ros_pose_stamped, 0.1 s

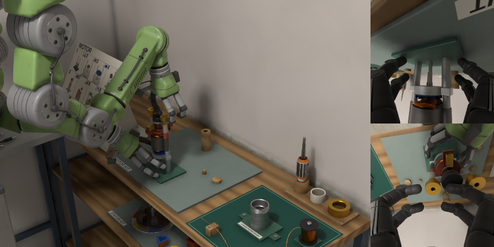R 460 -97 203, 16 -2 -99, 9 100 0, 37, tips 19 -24 131, 18 30 130, -18 23 130, -18 -23 130. L 430 -51 41, 66 -37 -66, 47 88 -2, 92, tips 18 54 147, 18 -54 147, -18 -54 147, -18 54 147. Base. Camera -329 -1300 927, 51 73 -46, 81 -59 -5
right_pose: {position: {x: 0.4599, y: -0.0965, z: 0.2033}, orientation: {x: 0.045, y: 0.996, z: -0.005, w: 0.081}}
right_gripper: {position: 0.0374}
right_thumb: {thumb_x: 0.0185, thumb_y: -0.0239, thumb_z: 0.1306}
right_index: {index_x: 0.0184, index_y: 0.0296, index_z: 0.1298}
right_middle: {middle_x: -0.0184, middle_y: 0.0228, middle_z: 0.1305}
right_ring: {ring_x: -0.0184, ring_y: -0.0232, ring_z: 0.1303}
left_pose: {position: {x: 0.4296, y: -0.0505, z: 0.0411}, orientation: {x: 0.218, y: 0.884, z: -0.111, w: 0.398}}
left_gripper: {position: 0.0921}
left_thumb: {thumb_x: 0.0183, thumb_y: 0.0539, thumb_z: 0.1467}
left_index: {index_x: 0.0184, index_y: -0.0542, index_z: 0.1467}
left_middle: {middle_x: -0.0184, middle_y: -0.0537, middle_z: 0.1466}
left_ring: {ring_x: -0.0184, ring_y: 0.0539, ring_z: 0.1468}
base: {forward: 0.0000, left: 0.0000, turn_left: 0.000}

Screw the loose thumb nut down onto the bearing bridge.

right_pose: {position: {x: 0.4610, y: -0.0965, z: 0.2047}, orientation: {x: 0.038, y: 0.996, z: -0.004, w: 0.080}}
right_gripper: {position: 0.0384}
right_thumb: {thumb_x: 0.0185, thumb_y: -0.0244, thumb_z: 0.1308}
right_index: {index_x: 0.0184, index_y: 0.0310, index_z: 0.1307}
right_middle: {middle_x: -0.0184, middle_y: 0.0231, middle_z: 0.1306}
right_ring: {ring_x: -0.0184, ring_y: -0.0236, ring_z: 0.1303}
left_pose: {position: {x: 0.4276, y: -0.0471, z: 0.0272}, orientation: {x: 0.226, y: 0.886, z: -0.093, w: 0.394}}
left_gripper: {position: 0.0928}
left_thumb: {thumb_x: 0.0185, thumb_y: 0.0525, thumb_z: 0.1474}
left_index: {index_x: 0.0184, index_y: -0.0563, index_z: 0.1477}
left_middle: {middle_x: -0.0184, middle_y: -0.0543, middle_z: 0.1465}
left_ring: {ring_x: -0.0184, ring_y: 0.0542, ring_z: 0.1468}
base: {forward: -0.0002, left: 0.0001, turn_left: 0.000}
